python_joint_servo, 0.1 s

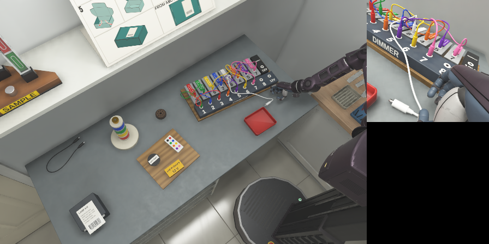R joints 91 67 -148 104 156 23 -25, 433 -304 42, 9 36 -93, 97 -24 0, 11, tips 14 23 91, 14 56 92, 5 37 63, -8 34 55, -18 33 50. Torso joints 844. Base. Camera 329 534 1261, 28 -32 -91, -77 -64 -2
arm.servo_j([1.582, 1.173, -2.583, 1.821, 2.728, 0.404, -0.442])
arm.gripper.move(0.011)
arm.move_thumb(0.014, 0.023, 0.091)
arm.move_index(0.014, 0.056, 0.092)
arm.move_middle(0.005, 0.037, 0.063)
arm.move_ring(-0.008, 0.034, 0.055)
arm.move_little(-0.018, 0.033, 0.050)
torso.move(0.844)
base.move(0.000, 0.000, 0.000)

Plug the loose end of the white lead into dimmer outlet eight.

arm.servo_j([1.544, 1.147, -2.563, 1.819, 2.721, 0.433, -0.426])
arm.move_thumb(0.014, 0.022, 0.091)
arm.move_ring(-0.008, 0.034, 0.054)
arm.move_little(-0.017, 0.033, 0.049)
